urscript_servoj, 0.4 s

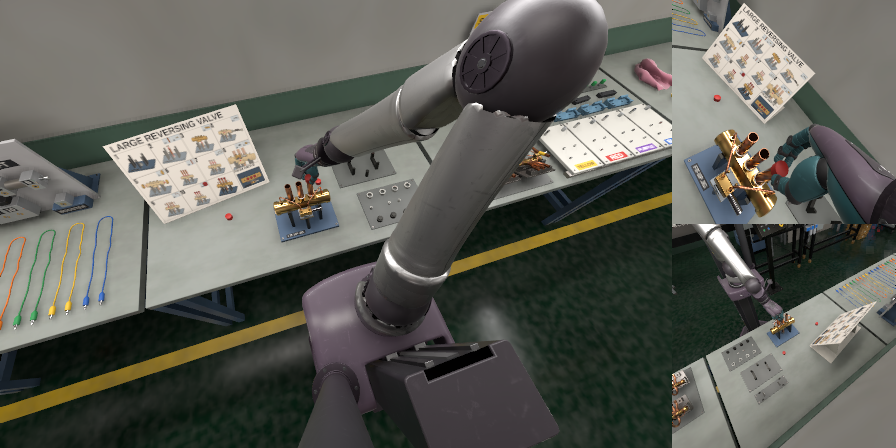R joints 39 21 45 126 24 4 -48, 469 73 228, 0 3 -100, 91 42 1, 15, tips 16 32 124, 25 61 126, 7 62 125, -10 43 56, -22 42 51. Torso joints 813. Base. Camera 2 134 823, 44 -14 -89, -30 -95 0
servoj([0.6792, 0.3684, 0.7813, 2.2023, 0.4118, 0.0768, -0.8347])
rq_move(216)
set_thumb([0.016, 0.032, 0.124])
set_index([0.025, 0.061, 0.126])
set_middle([0.007, 0.062, 0.125])
set_ring([-0.010, 0.043, 0.056])
set_little([-0.022, 0.042, 0.051])
set_torso([0.813])
set_base([0.000, 0.000, 0.0000])

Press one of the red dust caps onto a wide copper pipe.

servoj([0.6771, 0.4204, 0.7794, 2.2119, 0.3983, 0.0254, -0.8490])
rq_move(255)
set_thumb([0.020, 0.056, 0.115])
set_index([0.021, 0.045, 0.120])
set_middle([0.006, 0.051, 0.120])
set_ring([-0.010, 0.042, 0.056])
set_little([-0.021, 0.041, 0.051])
set_base([0.000, 0.000, 0.0001])
